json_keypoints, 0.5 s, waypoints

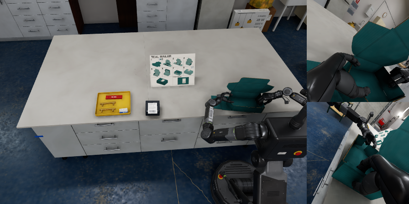R 465 -103 50, 5 22 -97, 12 97 23, 14, tips 14 32 124, 22 62 124, 6 61 123, -10 45 57, -22 41 52. L 511 152 76, -13 -96 -24, -99 14 -2, 67, tips 22 -8 125, 25 -87 126, 14 -93 125, -10 -41 65, -21 -40 58. Base. Camera -690 865 1466, 65 -2 -76, -3 -100 0
{"right": {"points": [459.3, -129.8, 167.3, 462.7, -119.8, 46.5, 467.0, -86.8, 54.2], "thumb": [14.1, 32.2, 124.5], "index": [22.3, 61.6, 123.6], "middle": [5.7, 61.2, 123.3], "ring": [-10.3, 44.9, 57.4], "little": [-21.8, 40.7, 52.3]}, "left": {"points": [526.7, 267.2, 104.6, 468.4, 157.5, 75.3, 554.6, 145.7, 77.4], "thumb": [21.9, -7.9, 125.0], "index": [24.7, -87.2, 125.7], "middle": [14.0, -92.7, 125.0], "ring": [-9.7, -40.5, 64.6], "little": [-21.4, -39.8, 58.2]}, "base": [0.0, 0.0, 0.000]}

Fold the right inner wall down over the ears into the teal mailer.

{"right": {"points": [461.5, -124.5, 146.1, 461.4, -118.2, 24.6, 466.5, -80.0, 33.0], "thumb": [14.8, 30.0, 123.5], "index": [22.8, 66.7, 124.6], "middle": [5.8, 66.4, 124.3], "ring": [-10.1, 42.7, 62.8], "little": [-21.2, 39.7, 56.0]}, "left": {"points": [526.5, 264.3, 89.1, 466.6, 155.2, 60.8, 552.8, 143.0, 59.7], "thumb": [15.5, -6.3, 124.5], "index": [24.0, -88.7, 125.6], "middle": [6.3, -88.7, 125.7], "ring": [-9.8, -40.7, 63.1], "little": [-21.2, -39.8, 58.2]}, "base": [0.0, -0.1, 0.000]}
